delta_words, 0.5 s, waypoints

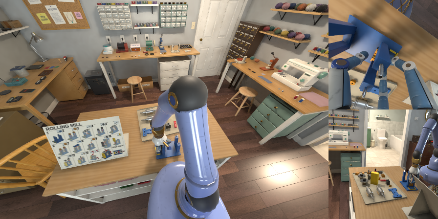R -24 709 338, 5 100 -2, -98 4 -18, 35, tips 0 -47 148, 13 7 147, -13 7 147. Base. Camera 784, 0 72 70, 100 0 0

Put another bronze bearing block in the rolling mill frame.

R right 14 up 86 away 24 cw 13 close 1t500503499i500500500m500500500 B500500500
